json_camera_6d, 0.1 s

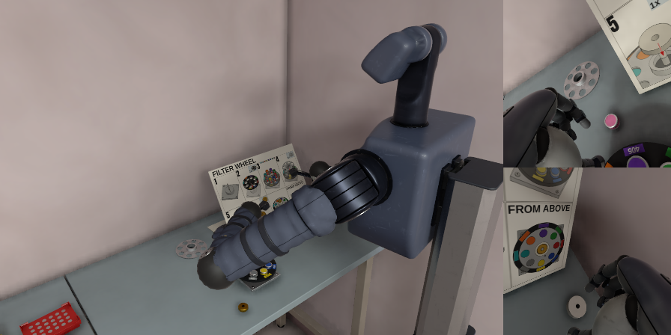R 267 146 1565, 3 91 42, 36 -40 84, 32, tips 15 15 124, 15 79 125, 6 43 74, -10 40 66, -21 39 59. L -75 283 1336, 2 91 42, 78 25 -57, 24, tips 15 -20 124, 15 -74 125, 6 -44 71, -10 -41 63, -22 -40 56. Camera 891, -3 -91 -42
{"right": {"position": [0.267, 0.146, 1.565], "rotation": [-0.934, -0.129, 0.333, 0.357, -0.403, 0.843], "gripper": 0.032, "thumb": [0.015, 0.015, 0.124], "index": [0.015, 0.079, 0.125], "middle": [0.006, 0.043, 0.074], "ring": [-0.010, 0.040, 0.066], "little": [-0.021, 0.039, 0.059]}, "left": {"position": [-0.075, 0.283, 1.336], "rotation": [0.624, -0.341, 0.703, 0.781, 0.247, -0.574], "gripper": 0.024, "thumb": [0.015, -0.020, 0.124], "index": [0.015, -0.074, 0.125], "middle": [0.006, -0.044, 0.071], "ring": [-0.010, -0.041, 0.063], "little": [-0.022, -0.040, 0.056]}}

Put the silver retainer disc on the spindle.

{"right": {"position": [0.267, 0.146, 1.565], "rotation": [-0.934, -0.128, 0.333, 0.356, -0.403, 0.843], "gripper": 0.032, "thumb": [0.015, 0.015, 0.124], "index": [0.015, 0.080, 0.125], "middle": [0.006, 0.044, 0.073], "ring": [-0.010, 0.041, 0.066], "little": [-0.022, 0.039, 0.059]}, "left": {"position": [-0.127, 0.273, 1.377], "rotation": [0.651, -0.332, 0.682, 0.759, 0.259, -0.598], "gripper": 0.020, "thumb": [0.015, -0.023, 0.124], "index": [0.015, -0.070, 0.125], "middle": [0.006, -0.044, 0.073], "ring": [-0.010, -0.041, 0.065], "little": [-0.022, -0.040, 0.058]}}
